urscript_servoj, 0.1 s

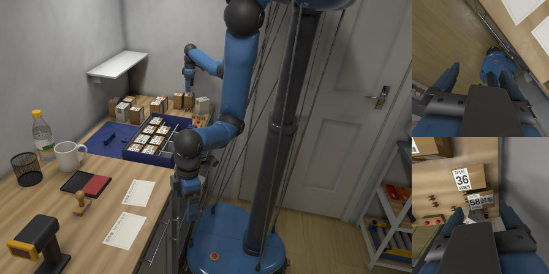R joints 40 13 88 0 -101 -42, 414 -494 951, 0 0 -100, 4 -100 0, 83. L joints 75 -6 119 0 -113 -40, 160 510 1000, 0 0 -100, 56 -83 0, 94. Torso joints 833. Base. Camera 11 1117 1639, 14 -83 -53, -98 -21 6
servoj([0.6952, 0.2262, 1.5305, 0.0008, -1.7611, -0.7382]) # right
rq_move(31) # right
servoj([1.3044, -0.1048, 2.0798, -0.0020, -1.9768, -0.7058]) # left
rq_move(0) # left
set_torso([0.833])
set_base([0.000, 0.000, 0.0000])

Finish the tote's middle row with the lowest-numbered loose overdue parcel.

servoj([0.6971, 0.2255, 1.5089, 0.0006, -1.7386, -0.7414]) # right
set_base([0.000, 0.000, 0.0001])
